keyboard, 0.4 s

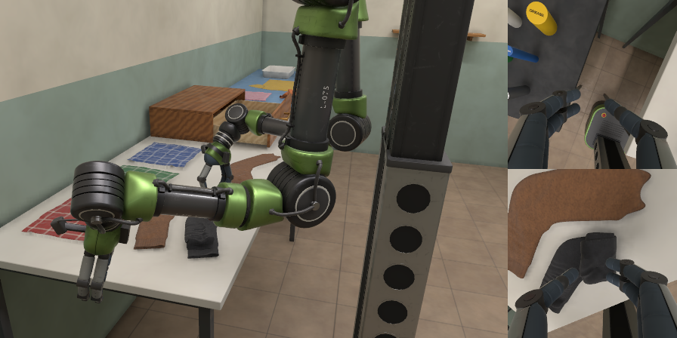R -108 555 1207, -11 99 -10, 71 15 69, 39, tips 0 -29 146, 12 28 147, -12 27 147. L -271 492 645, -21 98 -1, -3 0 100, 34, tips 0 26 145, 12 -25 147, -12 -25 147. Base. Camera 642, 1 37 93, 100 -3 0

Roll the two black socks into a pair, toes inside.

R> d8 f14 w9 k2 j2 x1 thumb 0 1 0 index 0 -1 0
